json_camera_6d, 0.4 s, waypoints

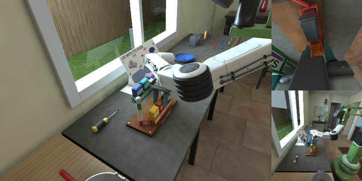R 130 65 847, -6 94 34, 82 24 -52, 46. Base. Camera 622, -10 -83 -54
{"arm": {"position": [0.130, 0.065, 0.847], "rotation": [0.573, -0.243, 0.783, 0.817, 0.244, -0.523], "gripper": 0.046}, "base": [0.000, 0.000, 0.000]}

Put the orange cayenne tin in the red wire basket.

{"arm": {"position": [0.124, 0.027, 0.815], "rotation": [0.530, -0.272, 0.803, 0.846, 0.235, -0.479], "gripper": 0.049}, "base": [0.000, 0.000, 0.000]}
